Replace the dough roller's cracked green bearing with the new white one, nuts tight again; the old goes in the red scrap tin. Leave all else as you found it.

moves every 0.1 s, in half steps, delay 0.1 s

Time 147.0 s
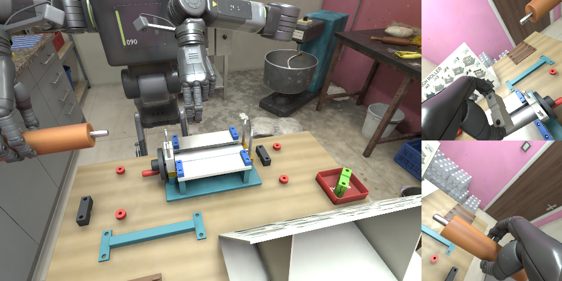C540 R418561327500600500522500402038t515519625i525572625m506572626r490543555l478542550e348520397 L483574372500600500479500598067t514494625i524412626m506412625r490457556l478458551e543542438

hold
hold
Rt503527493i498488497m499486495
hold
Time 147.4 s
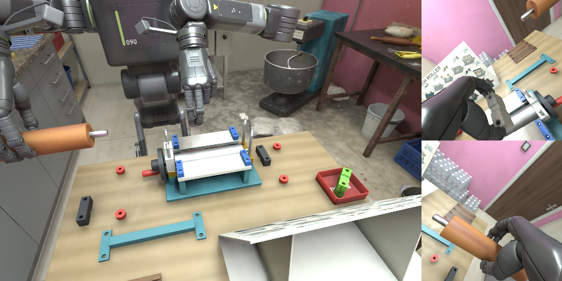C540 R418561327500600500522500402038t515519625i525571625m506572626r490543555l478542550e348520397 L483575372500600500479500598067t514494625i524412626m506412625r490457556l478458551e544543438

hold
L499498502
hold
hold
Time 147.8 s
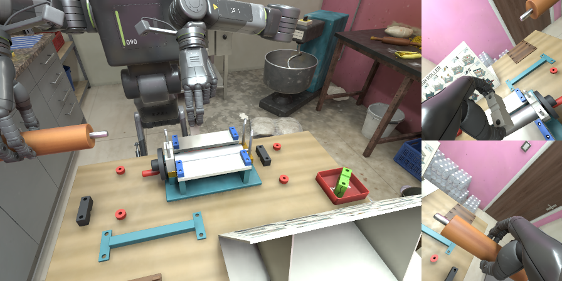C540 R418561327500600500522500402038t516519625i524572625m506571625r490543555l478542550e348520397 L483575372500600500479500598067t514494625i524412626m506412625r490457556l478458551e544543438

L500496503
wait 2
B500508500
B500521500
B500535500
B501546500
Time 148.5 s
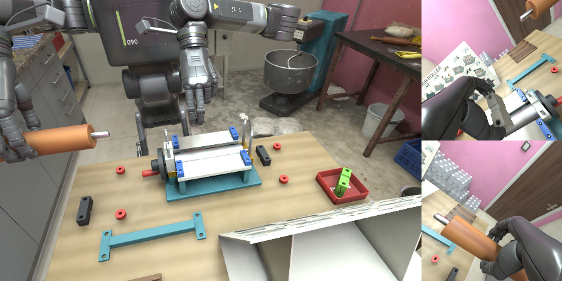C540 R419562327501600500521500402038t516519625i524572625m506571625r490543555l478542550e351520398 L485575372501600500479500598067t514494625i524412626m506412625r490457556l478458551e548543439

Lt502479499 B501552500
B501552500
B500549500
B500540500
